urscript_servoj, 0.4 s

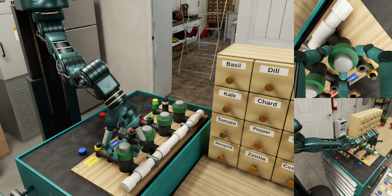R joints 8 68 42 23 -77 144, 725 -45 67, 0 0 -100, -87 -49 0, 51, tips 0 -33 152, 29 17 152, -30 17 152. Torso joints 675. Base. Camera 1226 -330 504, -73 54 -42, 61 79 -4
servoj([0.1336, 1.1887, 0.7275, 0.4059, -1.3457, 2.5194])
rq_move(167)
set_thumb([0.000, -0.033, 0.152])
set_index([0.029, 0.017, 0.152])
set_middle([-0.030, 0.017, 0.152])
set_torso([0.675])
set_base([0.000, 0.000, 0.0000])

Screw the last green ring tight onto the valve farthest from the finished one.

servoj([0.0927, 1.1234, 0.8780, 0.1445, -1.3169, 2.9392])
rq_move(192)
set_thumb([0.000, -0.012, 0.144])
set_index([0.004, 0.003, 0.140])
set_middle([-0.005, 0.003, 0.140])
set_base([0.000, 0.000, -0.0001])
